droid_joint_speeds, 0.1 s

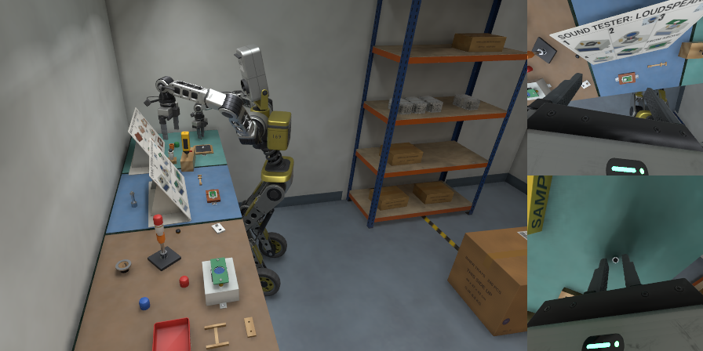R joints 85 50 -101 62 94 -75 35, 533 -397 24, 0 0 -100, -38 -93 0, 25. L joints -3 135 14 84 134 -100 6, 363 415 397, 0 0 -100, 0 -100 0, 110. Torso joints 375. Base. Camera -281 1757 991, 14 -86 -49, -98 -17 2

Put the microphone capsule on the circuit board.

[-0.03, 0.00, 0.00, 0.02, -0.01, 0.03, 0.02, 0.85, 0.01, 0.00, 0.00, 0.00, 0.00, 0.00, 0.00, 0.00, 0.000, 0.000, 0.000, 0.00]
